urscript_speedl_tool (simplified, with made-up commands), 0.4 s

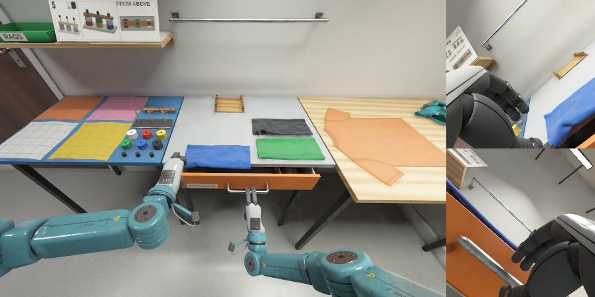R 100 606 349, 1 27 96, 1 -96 27, 32, tips 15 23 124, 21 70 125, 4 70 125. L -130 441 338, 0 79 61, 0 61 -79, 36, tips 15 -22 124, 21 -72 125, 4 -72 125. Base. Head 0 45. Camera 1292, 0 71 71, 100 0 0

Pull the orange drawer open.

right: speedl(in_tool([0.000, 0.003, 0.025, 0.00, 0.00, 0.00]), a=5)
right: rq_move(169)
right: set_thumb([0.000, 0.000, 0.000])
right: set_index([0.000, 0.000, 0.000])
right: set_middle([0.000, 0.000, 0.000])
left: speedl(in_tool([0.000, 0.000, 0.000, 0.00, 0.00, 0.00]), a=5)
left: rq_move(160)
left: set_thumb([0.000, 0.000, 0.000])
left: set_index([0.000, 0.000, 0.000])
left: set_middle([0.000, 0.000, 0.000])
set_base([0.000, 0.000, 0.000])
set_head([0.00, 0.00])
